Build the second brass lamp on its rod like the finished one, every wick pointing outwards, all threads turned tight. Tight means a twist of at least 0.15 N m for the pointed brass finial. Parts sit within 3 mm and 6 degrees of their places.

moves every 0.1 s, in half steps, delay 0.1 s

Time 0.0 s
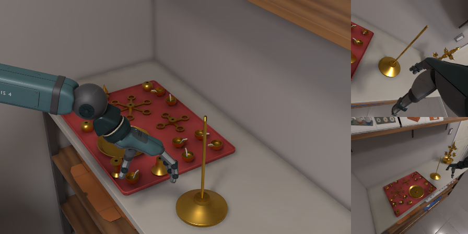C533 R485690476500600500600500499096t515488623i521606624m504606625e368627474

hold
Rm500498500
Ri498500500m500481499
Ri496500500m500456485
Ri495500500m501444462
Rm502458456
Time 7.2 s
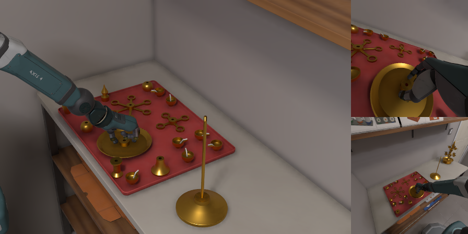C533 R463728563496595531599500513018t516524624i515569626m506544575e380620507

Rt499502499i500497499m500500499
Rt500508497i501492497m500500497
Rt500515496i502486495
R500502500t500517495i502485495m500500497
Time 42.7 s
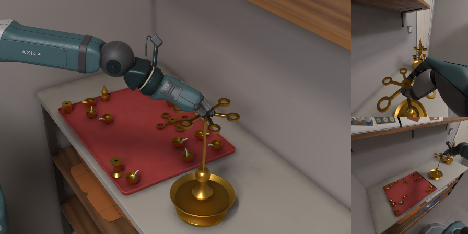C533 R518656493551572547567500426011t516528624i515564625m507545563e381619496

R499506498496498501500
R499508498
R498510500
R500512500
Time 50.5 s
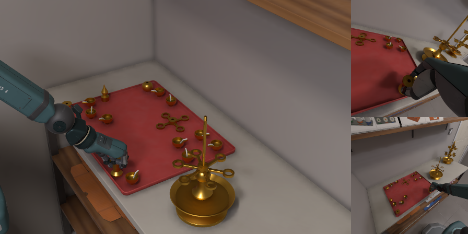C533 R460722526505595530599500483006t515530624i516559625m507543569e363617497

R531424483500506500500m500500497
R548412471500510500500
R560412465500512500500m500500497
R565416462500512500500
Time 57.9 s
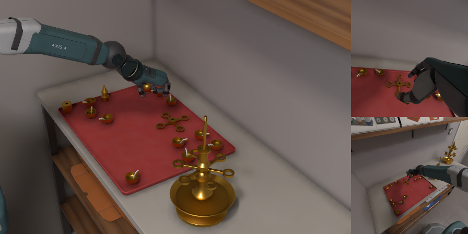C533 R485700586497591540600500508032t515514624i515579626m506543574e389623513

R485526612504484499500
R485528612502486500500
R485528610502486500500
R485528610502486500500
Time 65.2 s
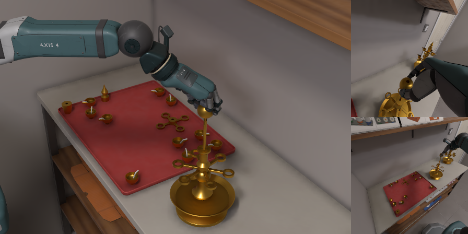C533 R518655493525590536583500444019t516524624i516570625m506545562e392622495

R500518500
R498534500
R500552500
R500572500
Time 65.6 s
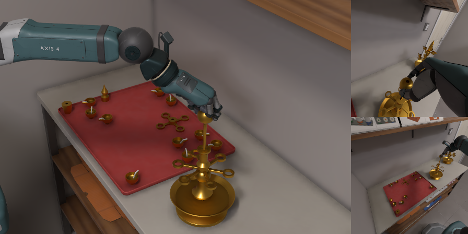C533 R518660493525590536583499444019t516524624i516570625m506545562e391622495

R500578500
R500566500
R500548500t502511498i501489497
R500526500t500504499i500496499
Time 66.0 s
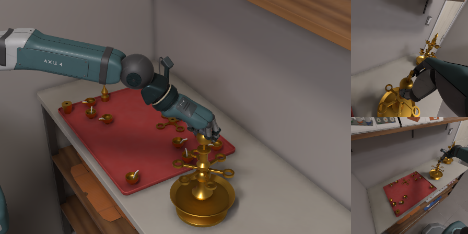C533 R518675493525590536583499444019t516524624i516570625m506545562e392622495

Rt500499500i500501500
R498498500500500502500t500497500i500503500
Rt500495500i500505500
R500500500t500493500i500507500m500499505
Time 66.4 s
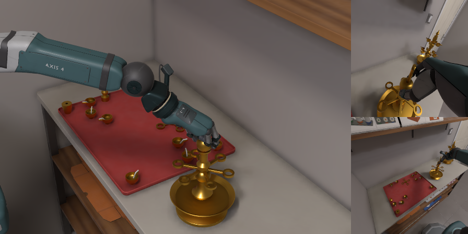C533 R518678493525590536583500444022t516522624i515572625m506545562e392622495

Ri500505500m500499506
Rt500497500m500500506
Rm500500506
Rm500499505
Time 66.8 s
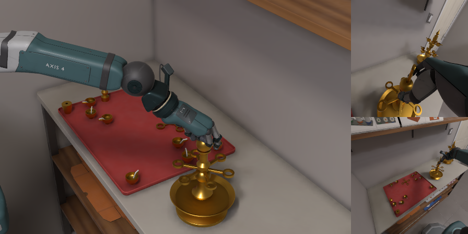C533 R518679493524590536583500444031t516515624i515578625m506545568e392622495

Rm500499504
Rm500499503
hold
R498498500m500500501
R495482495
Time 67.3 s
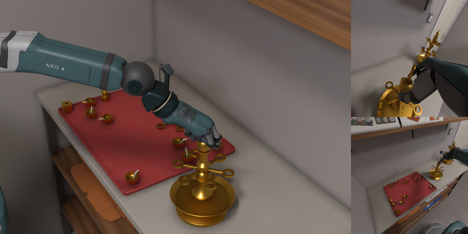C533 R518678493524590536583500444031t516515624i515578625m506543574e392622495

R490470489498498501500
R477482478492496506500
R461502468487492509500t500501500i500499500
R448520475483484512500t500505500i500495500m500500499
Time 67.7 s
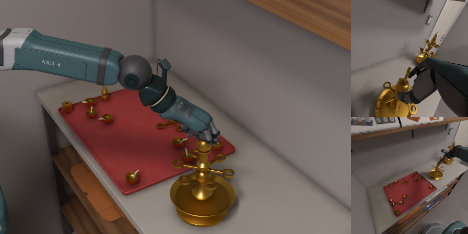C533 R515675491522592533583500445031t516515624i515578625m506543574e390622495

R443528490480478514500t500501500i500499500m500501500
R444532509482474516500t500506500i500494500m500500499
R445530524482472514500t500499500i500501500m500500501
R448530535485470513500
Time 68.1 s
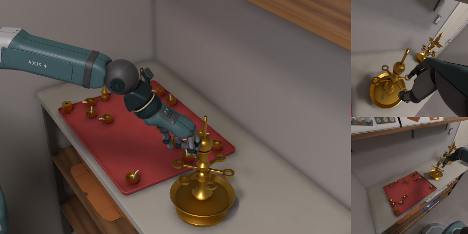C533 R503680488509597523591502458027t516518624i515575625m506544574e384620495

R450530543485468513500
R456534547486468513500
R459538548486468513500
R461540548487466511500
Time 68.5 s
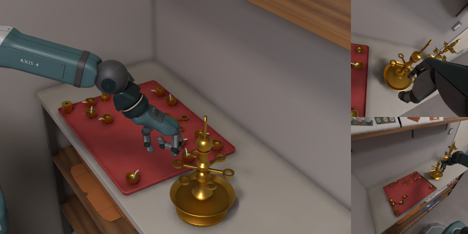C533 R492687496496599512598506479028t515517624i515576625m506544575e378619496

R463540549487466509500
R465544549487466509500
R470548548489468510500
R472552547489468510500
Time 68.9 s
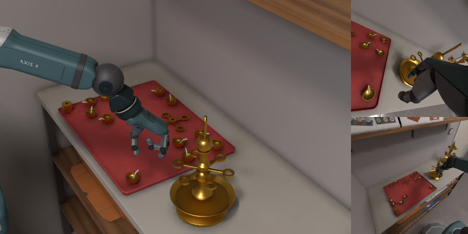C533 R484696505487599499599513503028t515517624i515576625m506544575e376618498

R474554547489466510500
R474558549490466508500
R472560547490468508500
R477556536493476504500
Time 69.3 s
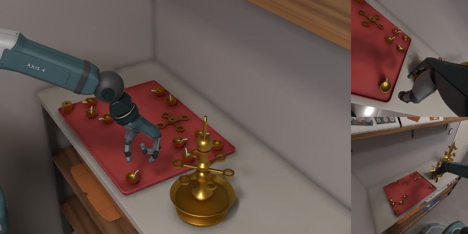C533 R478708514482598487594520526028t515517624i515576625m506544575e379619499

R482546522497486503500
R489526510
R497508505500498500500
hold
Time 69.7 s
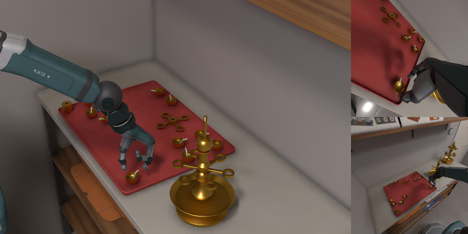C533 R474718518482596481590524537028t515517624i515576625m506544575e382619500

hold
R496516499
R493530496
R493534496
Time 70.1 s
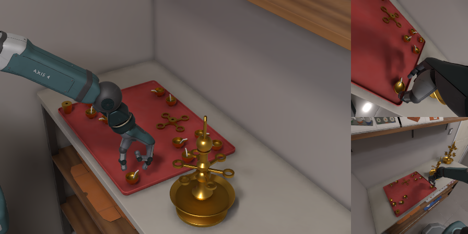C533 R473719519482597481590524537028t515517624i515576625m506544575e382619501

R492528498
R494520499
R496514499
R499508498
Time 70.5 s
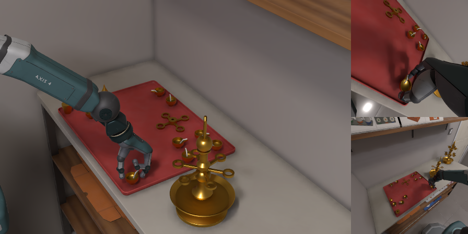C533 R472725518482597481590524537028t515517624i515576625m506544575e384620501

hold
R500500500
Rt500506500i500494500
Rt500512500i500488500
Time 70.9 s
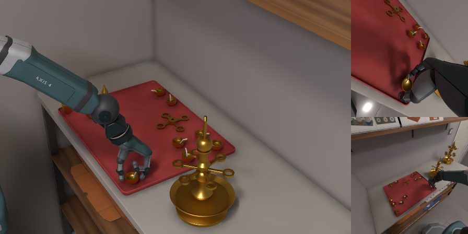C533 R472726518482597481590524537028t515517624i515576625m506544575e384620501

hold
Rt500503499i500497499m500500499
Rt500505499i501494498m500500497
Rt500507498i501492497
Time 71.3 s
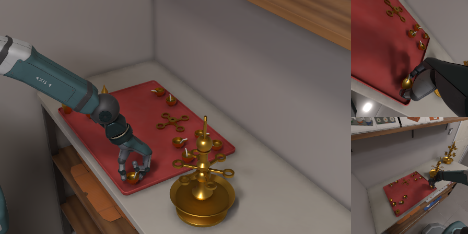C533 R472726518482597481590524537019t515523624i515570626m506544574e384620501

R500498500t500509498i501491498m500500497
R500494500m500500497
R502486500m500500497
R506468499500502500500m500500497
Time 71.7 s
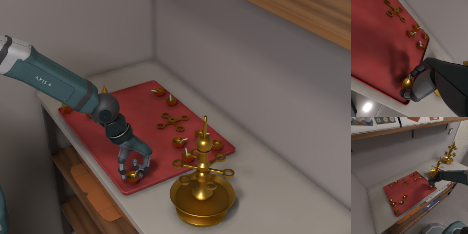C533 R472725518482597481590524537018t515524624i515569625m506544570e384620501

R515448498m500500497
R538430495500502500500
R562422492500504500500m500500497
R577424490
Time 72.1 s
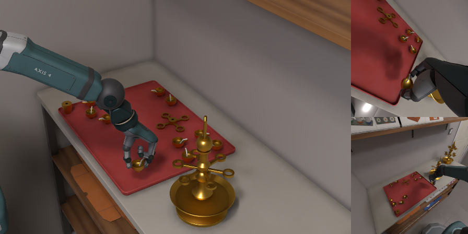C533 R478713518482597481590524536018t515524624i515569625m506544567e382619500

R581426489500504500500t501508499m500500497
R583428488500504500500
R585430488
R590436485498502500500m500501499
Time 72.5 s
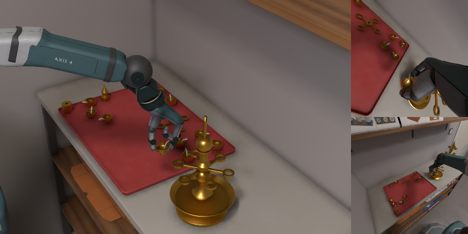C533 R495697515481596482591524533018t516524624i515569625m506544564e392622501

R593446482500504500500
R601462475500506498500
R602478469499506498500
R593492465499506498500
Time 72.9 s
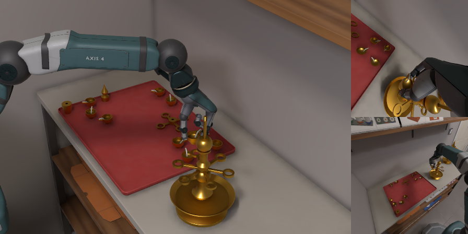C533 R515687511480596482592525529018t516524624i515569625m506545563e410631501

R578504466
R551520476500504498500
R526530486
R510520494
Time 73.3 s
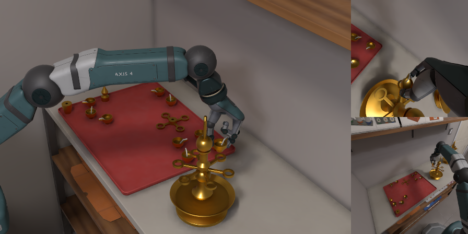C533 R530690506479596482593525526018t516524624i515569625m506545563e426645500

hold
hold
hold
R498504501498496501500
R496508501497492503500
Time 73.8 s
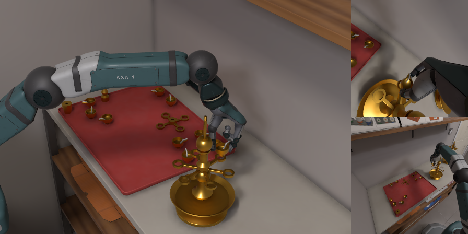C533 R530691505480596482593524526018t516524624i515569625m506545563e427646500

R498512500497494503500
R498512500
R500512500
R500510502
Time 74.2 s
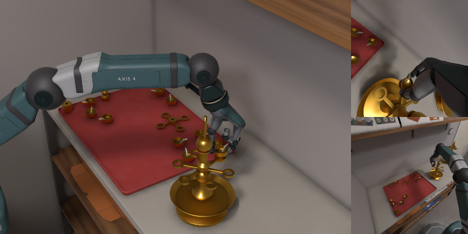C533 R530694505479596480592527529018t516524624i515569625m506545563e428647500

R497506505
R492502506500498500500
R492500506
hold
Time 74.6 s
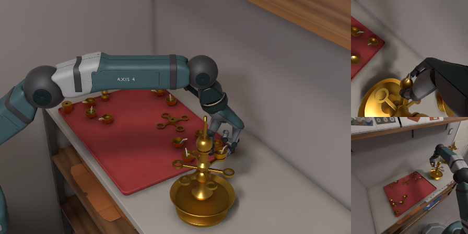C533 R529695506479596480592527530018t516524624i515569625m506545563e427645500

hold
hold
Rt500504499i501496499
Rt499500500i500499500
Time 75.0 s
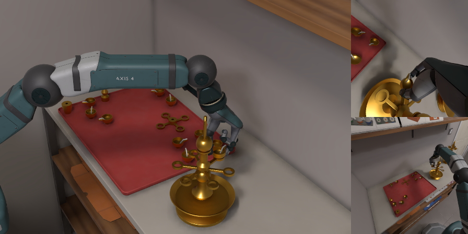C533 R529695506479596480592527530018t516524624i515569625m506545563e426645500

Rt500498500i500502500
Rt500496500i500504500
Rt500495500i500505500
hold
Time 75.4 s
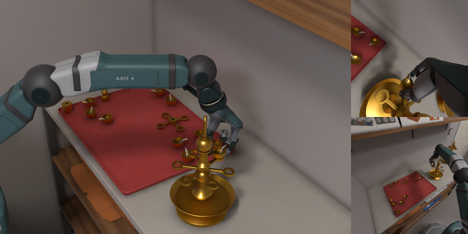C533 R529695506479596480592527530022t515522624i515572625m506545563e426645500

Rm500499505
Rm500498507
R503490503i500501500m500498508
R508472508m500500506
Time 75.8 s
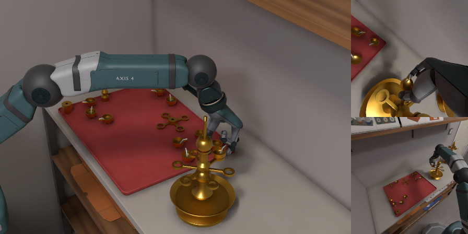C533 R529695506479596480592527530027t515518624i515575625m506543567e426645500

R509472521500496500500m500501504
R507486539500492500500
R494506558499488498500t500499500i500501500
R473524576499484498500m500500501
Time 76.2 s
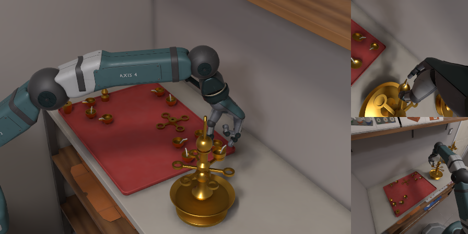C533 R530691511479596479591527533027t515518624i515576625m506544573e429648502

R458534587499482498500
R453540589500482498500
R454544588500482500500
R454544588500482498500
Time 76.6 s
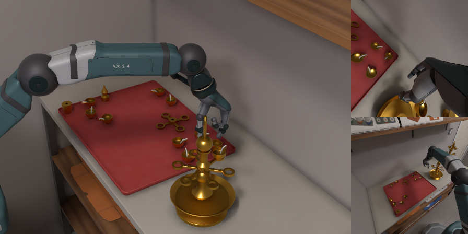C533 R523698528484596476586525544028t515517624i515577625m506544574e421641508

R455544590500480498500
R453544589500480498500
R454544588500480498500
R454542586500482500500
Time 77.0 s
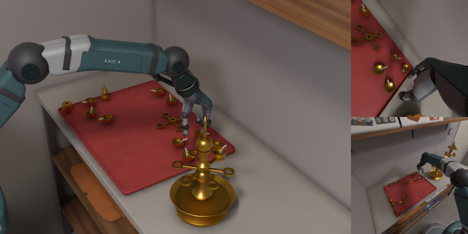C533 R514707546489596474579524556028t515517624i515577625m506544574e415637514

R460540571500486500500
R473540545500490500500
R482530522
hold
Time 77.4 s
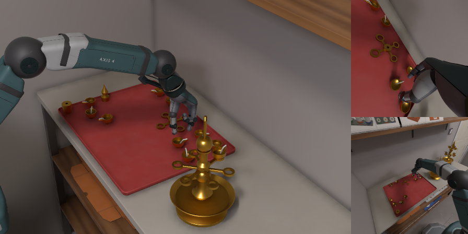C533 R506716560492596472573524564028t515517624i515577625m506544574e413637519

hold
hold
hold
R498516500
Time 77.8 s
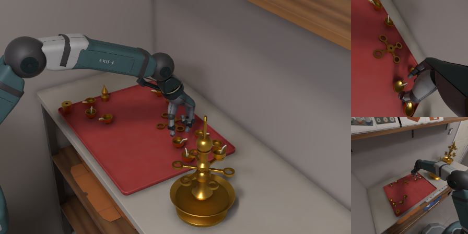C533 R505718561492596472573524564028t515517624i515577625m506544574e413637519

R495530497
R493536494
R495530495
R495522495
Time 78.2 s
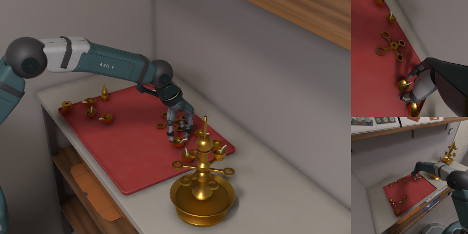C533 R504724560492596472573524564028t515517624i515577625m506544574e413637519

R499512498
R498506500
hold
R500500500
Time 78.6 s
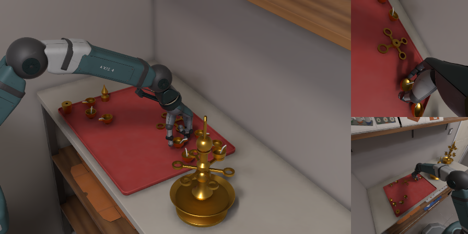C533 R503726560492596472573524564028t515517624i515577625m506544574e413637519

Rt500506500i500495500
Rt500512500i500489500
Ri500489500
Rt500503500i500498500
Rt501505499i501495499m500500498
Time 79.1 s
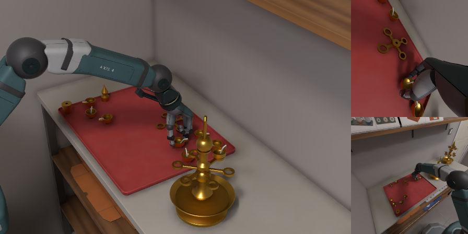C533 R503726560492596472573524564018t515524625i515571626m506544574e413637519

Rt501507498i501493498m500500497
Rm500500497
R500494500t501510498i501490498m500500497
R499486498m500500497
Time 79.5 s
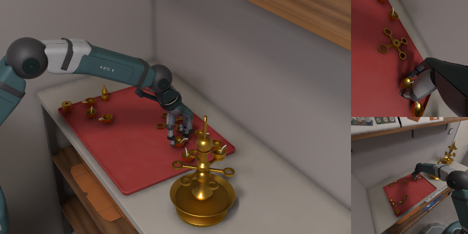C533 R503726560492596472573524564018t515524624i515570625m506544572e413637519

R497470489500502500500m500500497
R494454476500504500500m500500497
R490438450500508500500
R485434428500514500500m500500497
